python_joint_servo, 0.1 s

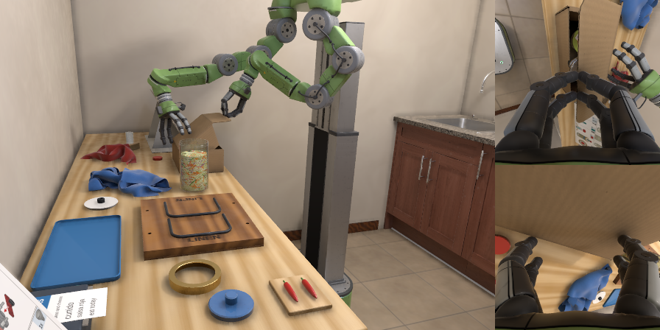R joints -9 45 20 20 62 -116 -73, 608 -11 126, -22 38 -90, -46 78 44, 122, tips 19 -69 147, 18 69 147, -18 69 147, -18 -69 147. L joints -47 -43 67 97 117 120 -2, 393 1 218, 51 -1 -86, 86 -1 51, 0, tips 18 7 146, 18 -6 146, -18 -7 146, -18 6 146. Torso joints 848. Base. Camera 797 1566 460, -29 -92 -28, -95 30 2
right.servo_j([-0.157, 0.787, 0.351, 0.343, 1.091, -2.018, -1.276])
right.gripper.move(0.122)
right.move_thumb(0.019, -0.069, 0.147)
right.move_index(0.018, 0.069, 0.147)
right.move_middle(-0.018, 0.069, 0.147)
right.move_ring(-0.018, -0.069, 0.147)
left.servo_j([-0.821, -0.757, 1.164, 1.693, 2.041, 2.097, -0.029])
left.gripper.move(0.000)
left.move_thumb(0.018, 0.007, 0.146)
left.move_index(0.018, -0.006, 0.146)
left.move_middle(-0.018, -0.007, 0.146)
left.move_ring(-0.018, 0.006, 0.146)
torso.move(0.848)
base.move(0.000, 0.000, 0.000)

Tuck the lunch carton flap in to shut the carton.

right.servo_j([-0.163, 0.762, 0.373, 0.354, 1.083, -2.021, -1.267])
right.move_thumb(0.019, -0.068, 0.147)
right.move_middle(-0.018, 0.069, 0.146)
left.servo_j([-0.826, -0.737, 1.129, 1.674, 2.058, 2.080, 0.005])
left.move_thumb(0.018, 0.005, 0.144)
left.move_index(0.018, -0.002, 0.144)
left.move_middle(-0.018, -0.004, 0.144)
left.move_ring(-0.018, 0.002, 0.144)
